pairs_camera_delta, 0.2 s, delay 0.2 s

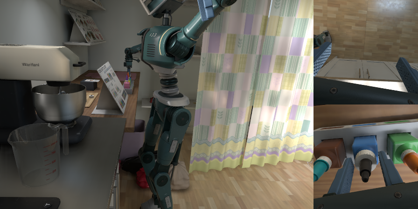R -251 -263 2024, -5 95 30, 19 30 -93, 42. L 151 -267 679, 27 93 26, -8 29 -95, 110. Base. Camera 1321, 5 -95 -30

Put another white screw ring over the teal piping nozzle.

R: position x=-19 y=-25 z=-22 rotation rx=+0.4 ry=-9.8 rz=-3.2 | L: position x=+0 y=+0 z=+0
